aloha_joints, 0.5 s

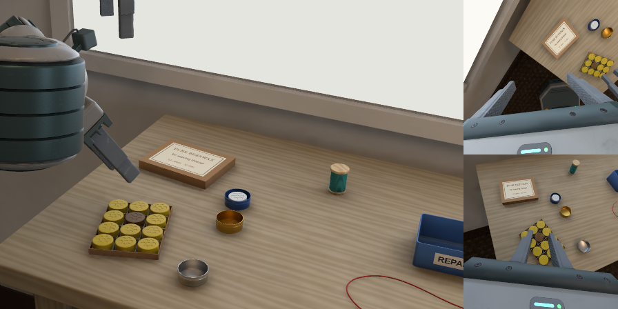R joints 92 38 -104 127 -132 71 -98, 608 -101 117, 55 18 -82, 31 -95 0, 38. L joints 102 30 -90 83 -80 97 -126, 676 178 261, 0 0 -100, 0 -100 0, 128. Torso joints 678. Camera 380 -1031 631, 36 81 -46, 92 -38 4
[1.786, 0.529, -1.576, 1.456, -1.398, 1.693, -2.203, 1.00, 1.609, 0.656, -1.815, 2.217, -2.302, 1.231, -1.716, 0.30, 0.678]

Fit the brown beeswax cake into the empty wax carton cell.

[1.786, 0.528, -1.576, 1.455, -1.399, 1.693, -2.204, 1.00, 1.667, 0.678, -1.784, 2.275, -2.227, 1.270, -1.715, 0.30, 0.678]
